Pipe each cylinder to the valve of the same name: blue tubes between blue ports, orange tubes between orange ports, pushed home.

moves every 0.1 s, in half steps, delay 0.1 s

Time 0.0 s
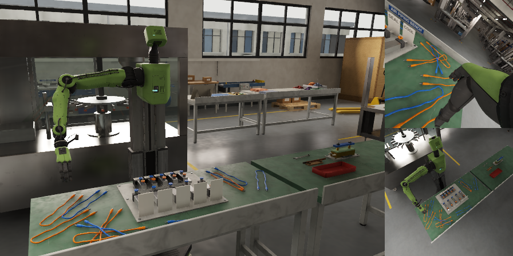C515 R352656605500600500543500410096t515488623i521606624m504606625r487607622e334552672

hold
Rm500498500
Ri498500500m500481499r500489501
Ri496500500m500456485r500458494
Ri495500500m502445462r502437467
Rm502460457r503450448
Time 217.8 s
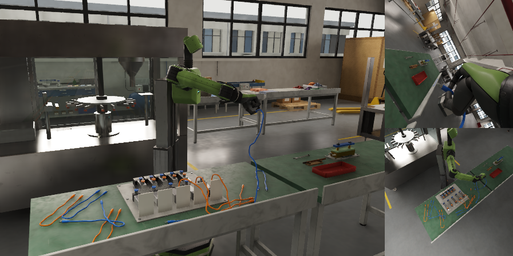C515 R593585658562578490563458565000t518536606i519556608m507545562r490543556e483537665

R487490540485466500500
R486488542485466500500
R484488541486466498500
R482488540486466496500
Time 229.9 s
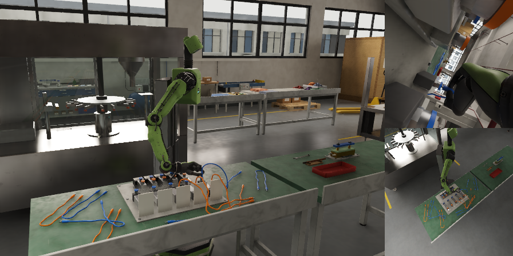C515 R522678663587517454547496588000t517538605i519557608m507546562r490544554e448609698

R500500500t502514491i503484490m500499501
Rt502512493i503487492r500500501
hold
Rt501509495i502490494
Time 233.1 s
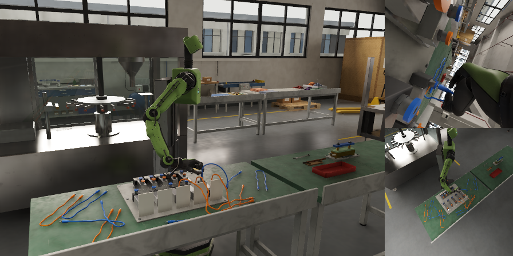C515 R522675663587530461541500591002t518534606i519559608m506543574r490540566e446600692

Ri500495500
Rt500501500i500495500
Rt500501500i500497500
Rt500502498i501496497
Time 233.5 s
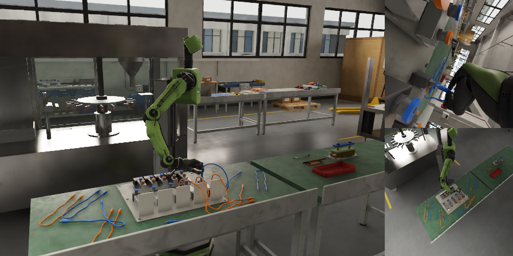C515 R522675663587529461541500591000t518536607i519556609m507543574r490540566e446600692

Rt501513492i503486491m500500497r500500498
Rt503522484i505478483r500500497
Rt504524483i506477482m500500497r500500497
Rt503520487i505480485m500500497r500500497
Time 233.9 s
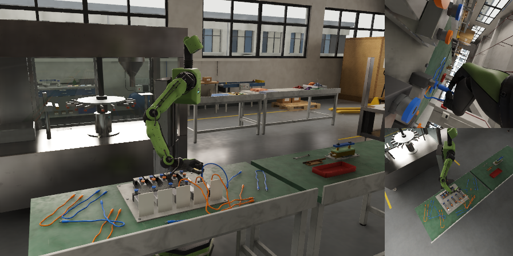C515 R522675663587529461541500591000t518537606i519555608m507544571r490540563e446600692

Rt502516491i504484489m500500497r500500497
R499500502500500500500t502519489i504481487m500500497
R497502501500502500500t503523485i505478483m500500497r500501497
R496506500500504500500m500500497
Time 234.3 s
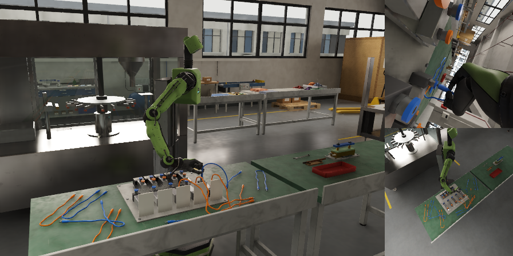C515 R522675663587529461541500591000t517537606i519554609m507544568r490541560e446600692

R495512498t504523484i506477482m500500497r500501497
R495514498499506502500t504525481i506475479m500500497
R493518497501508503500t506528478i507473476m500501498r500501498
R490520493501508503500t506528477i507472475m500501498
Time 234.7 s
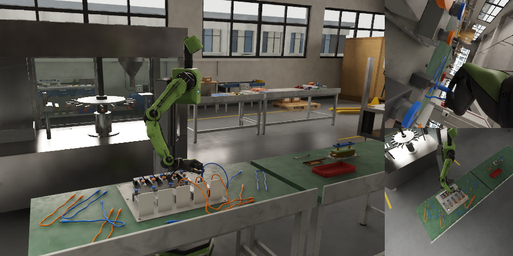C515 R523676664586529458544500590000t515538606i519554608m507544564r490542557e446601694

R489520491t507528477r500501499
R492514492499504502500
R492514492
hold
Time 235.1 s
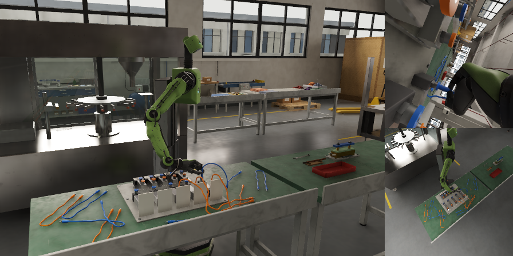C515 R522677663586529457545500589000t515539606i519555609m507545563r490543556e446602694

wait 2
R493510497495500496500
R492506499492498492500
R493504501494498495500
R497502503496498498500
